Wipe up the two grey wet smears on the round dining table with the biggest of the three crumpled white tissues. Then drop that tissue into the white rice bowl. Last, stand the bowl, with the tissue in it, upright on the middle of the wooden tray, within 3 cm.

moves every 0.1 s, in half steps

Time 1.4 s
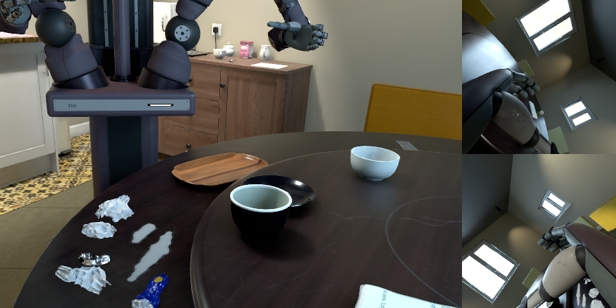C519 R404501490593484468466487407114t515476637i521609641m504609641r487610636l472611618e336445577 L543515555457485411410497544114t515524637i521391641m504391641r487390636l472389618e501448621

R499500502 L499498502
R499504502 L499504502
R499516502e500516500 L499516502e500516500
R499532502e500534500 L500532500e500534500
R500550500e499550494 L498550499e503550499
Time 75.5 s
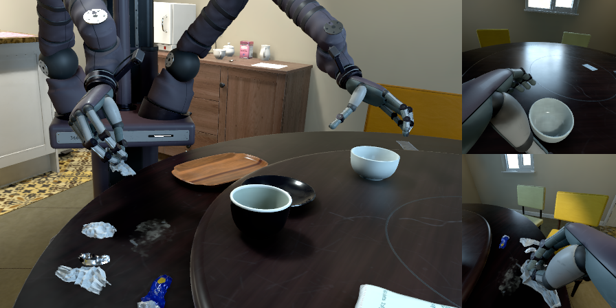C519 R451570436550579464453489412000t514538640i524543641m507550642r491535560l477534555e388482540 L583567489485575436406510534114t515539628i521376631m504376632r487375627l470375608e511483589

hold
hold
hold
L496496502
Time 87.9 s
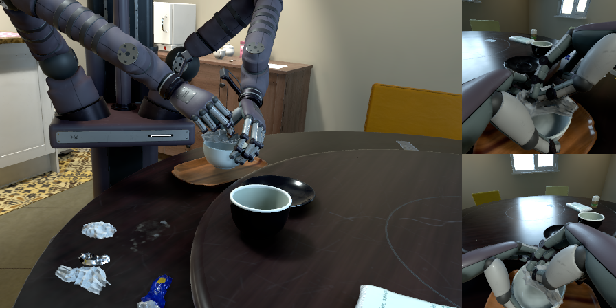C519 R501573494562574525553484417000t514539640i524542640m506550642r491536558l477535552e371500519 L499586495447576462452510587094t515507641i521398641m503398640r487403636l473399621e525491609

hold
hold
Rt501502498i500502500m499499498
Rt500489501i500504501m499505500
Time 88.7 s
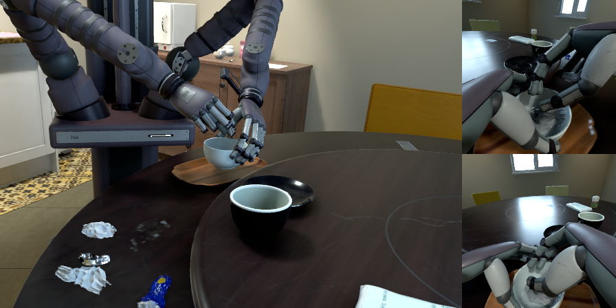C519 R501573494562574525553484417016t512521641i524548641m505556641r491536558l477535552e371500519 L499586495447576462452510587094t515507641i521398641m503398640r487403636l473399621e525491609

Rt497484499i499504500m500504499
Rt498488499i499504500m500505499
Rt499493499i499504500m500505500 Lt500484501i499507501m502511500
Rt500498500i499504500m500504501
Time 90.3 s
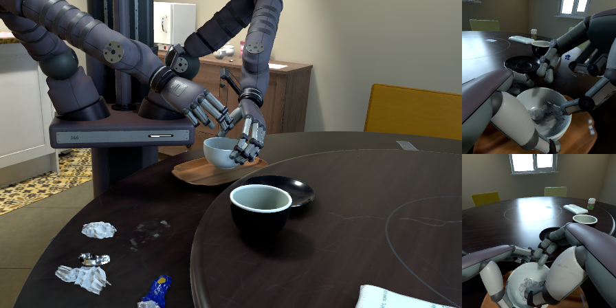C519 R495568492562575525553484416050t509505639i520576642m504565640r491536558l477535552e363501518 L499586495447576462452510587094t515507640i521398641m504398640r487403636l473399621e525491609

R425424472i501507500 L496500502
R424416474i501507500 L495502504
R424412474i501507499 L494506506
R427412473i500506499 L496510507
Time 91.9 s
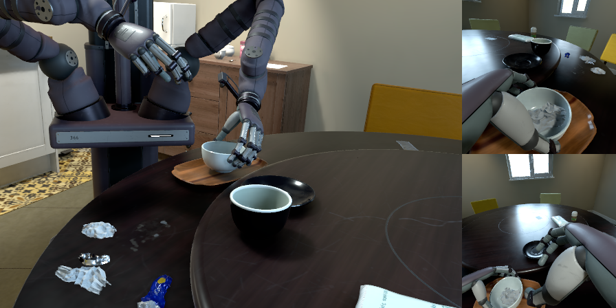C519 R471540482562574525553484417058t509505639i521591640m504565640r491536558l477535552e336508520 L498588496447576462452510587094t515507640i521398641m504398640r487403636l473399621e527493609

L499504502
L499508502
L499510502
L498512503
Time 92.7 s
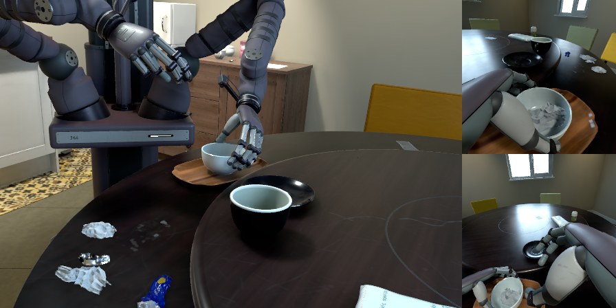C519 R471540482562574525553484417058t509505639i521591640m504565640r491536558l477535552e336508520 L498590496447576462452510587094t516507640i521399641m504398640r487403636l473399621e529495609

Lt498485501
hold
hold
Lt499486501i499505500m501509500
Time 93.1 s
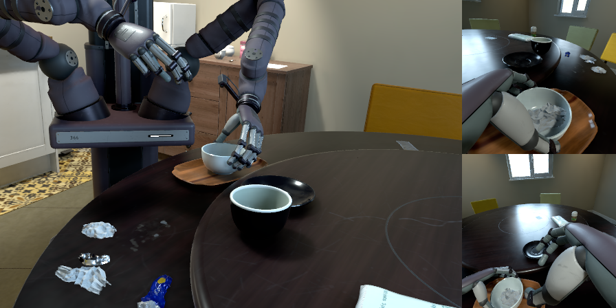C519 R471540482562574525553484417058t509505639i521591640m504565640r491536558l477535552e336508520 L498590496447576462452510587094t515507640i521399641m504398640r487403636l473399621e529495609

Lt500494501i499502501m501504501
L498498503t500501500i500499500m500499500r500499500
Lt500503500i500498500m500498500r500497500l500497500
Lt500504501i500496500m500496500r500495500
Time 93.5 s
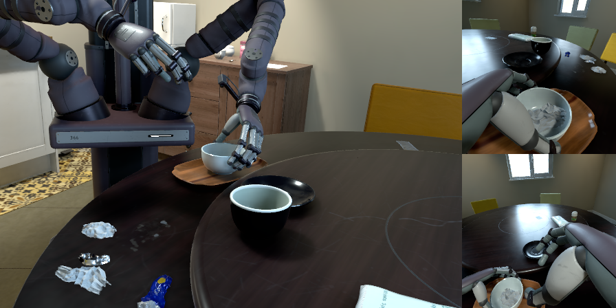C519 R471540482562574525553484417058t509505639i521591640m504565640r491536558l477535552e336508520 L498590496447576462452510587098t515509640i521396641m504396640r487402636l473398620e529495609

Lt500515497i500487495m500487497r500485498l500492498
Lt500523491i500481490m500487495r500483496l499489495
Lt500519492i500487493m500493497r500488496l499489495
Lt500508496i500499500l499492496
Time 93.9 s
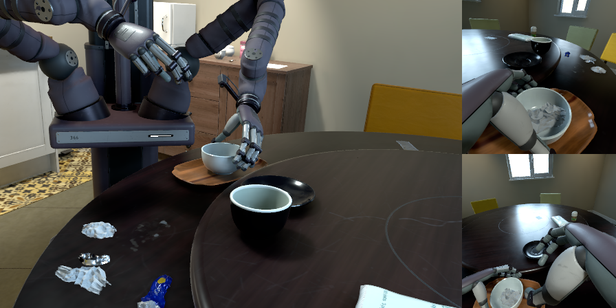C519 R471540482562574525553484417058t509505639i521591640m504565640r491536558l477535552e336508520 L498590496447576462452510587114t515532633i521378633m504383636r487384633l472386616e529495609

Lt501500500i500505503
Lt500498501i500505503
hold
hold
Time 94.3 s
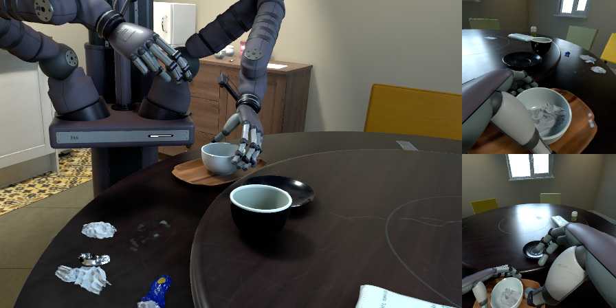C519 R471540482562574525553484417058t509505639i521591640m504565640r491536558l477535552e336508520 L498590496447576462452510587114t515532633i521384637m504384637r487383632l471383615e529495609

L501492503
L502484504
L506464506
L511446509
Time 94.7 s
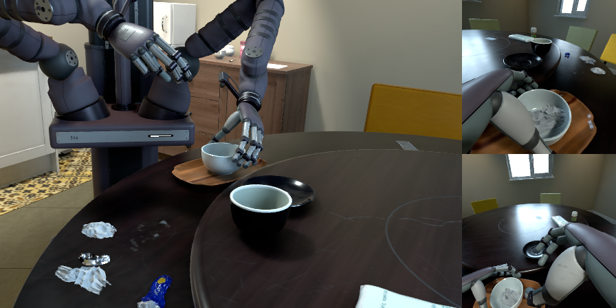C519 R471540482562574525553484417058t509505639i521591640m504565640r491536558l477535552e336508520 L499587496447576462452510587114t515532633i521384637m504384637r487383632l471383615e527492610

L520426517
L532414525
L549414538
L565420550
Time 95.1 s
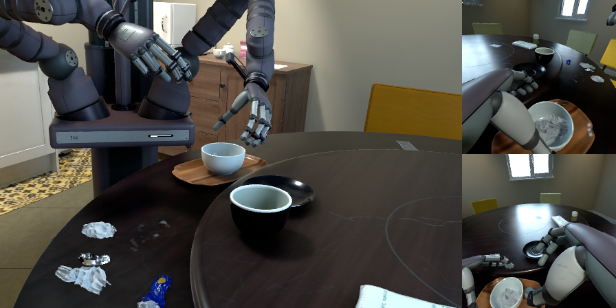C519 R471540482562574525553484417058t509505639i521591640m504565640r491536558l477535552e336509519 L504574500448576462452510587114t515532633i521384637m504384637r487383632l471383615e515481616

L576430560e405440511
L579434562e390438476
L574440556e393446452
L565446548e416462450
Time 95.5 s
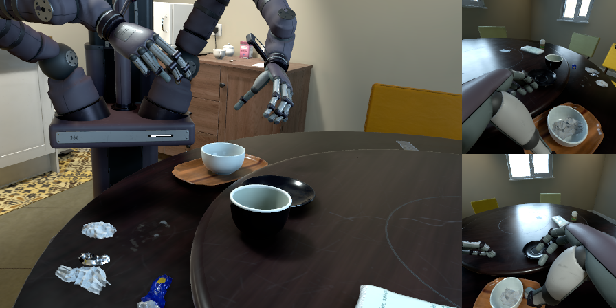C519 R471540482562574525553484417058t509505639i521591640m504565640r491536558l477535552e336509519 L517563509448576462452510587114t515532633i521384637m504384637r487383632l471383615e497471614

L549458538
L534470528
L519484519
hold
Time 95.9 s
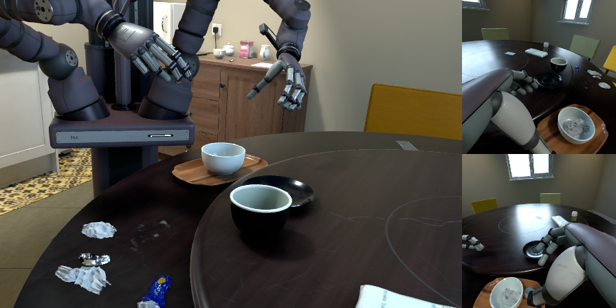C519 R471540482562574525553484417058t509505639i521591640m504565640r491536558l477535552e336508519 L524557514447576462452510587114t515532633i521384637m504384637r487383632l471383615e490468609

hold
hold
hold
hold
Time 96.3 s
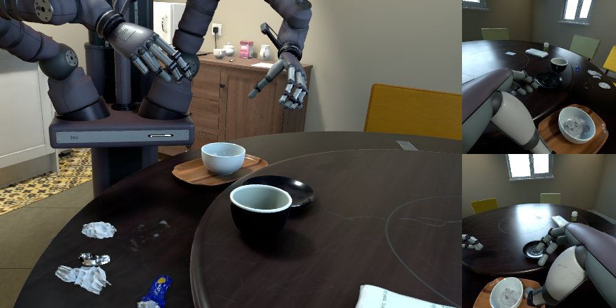C519 R471540482562574525553484417058t509505639i521591640m504565640r491536558l477535552e336508519 L525557515447576462452510587114t515532633i521384637m504384637r487383632l471383615e490468609

hold
hold
hold
hold
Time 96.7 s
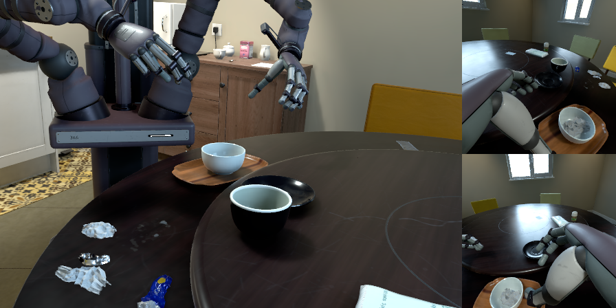C519 R471540482562574525553484417058t509505639i521591640m504565640r491536558l477535552e336508519 L525557515447576462452510587114t515532633i521384637m504384637r487383632l471383615e490468609

hold
hold
hold
hold
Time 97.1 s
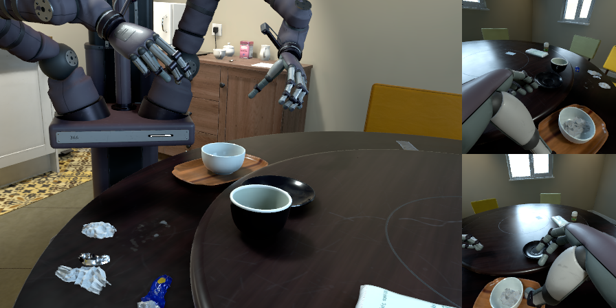C519 R471540482562574525553484417058t509505639i521591640m504565640r491536558l477535552e336508519 L525557515447576462452510587114t515532633i521384637m504384637r487383632l471383615e490468609

hold
hold
hold
hold
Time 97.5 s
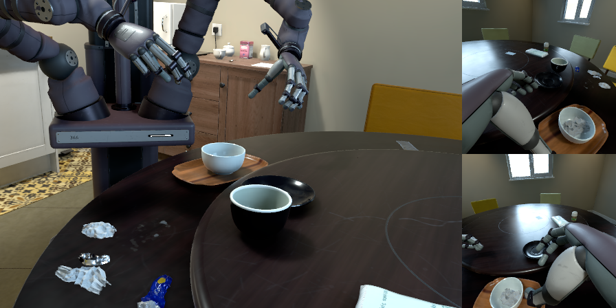C519 R471540482562574525553484417058t509505639i521591640m504565640r491536558l477535552e336508519 L525557515447576462452510587114t515532633i521384637m504384637r487383632l471383615e490468609

done
